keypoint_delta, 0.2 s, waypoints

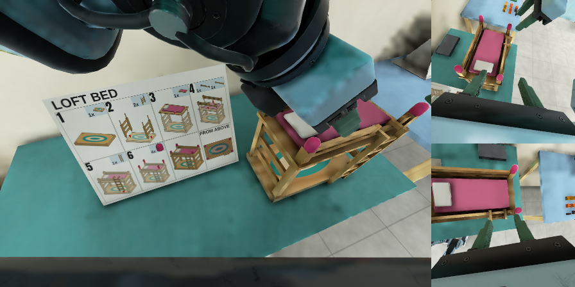R 360 159 224, 12 88 46, 84 -33 43, 46. L 134 145 170, 69 68 25, 35 0 -94, 69. Base. Head 0 53. Camera 505, 0 80 60, 100 0 0

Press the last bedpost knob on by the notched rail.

R500500500 L499495499 B500500500 E500500
